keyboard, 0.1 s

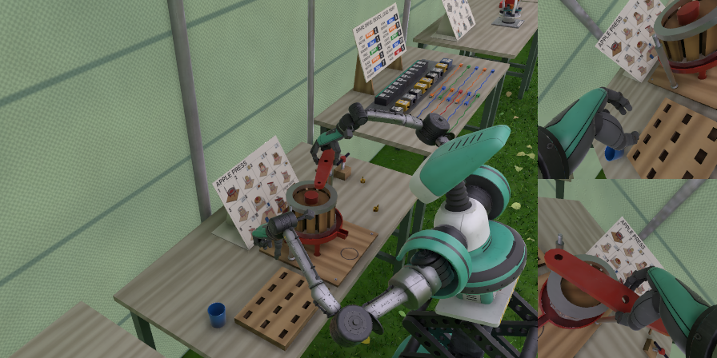R 170 994 1539, 1 100 0, -96 1 27, 46, tips 15 17 124, 24 78 125, 7 78 125, -10 42 56, -22 41 51. L -35 1092 1176, 0 100 0, 49 0 -87, 42, tips 15 -18 124, 24 -75 125, 6 -75 125, -10 -40 66, -21 -39 60. Base. Camera 1309, -2 57 82, 100 4 0

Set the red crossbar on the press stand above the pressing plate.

R> a12 r2 s13 e4 x15 L> x1
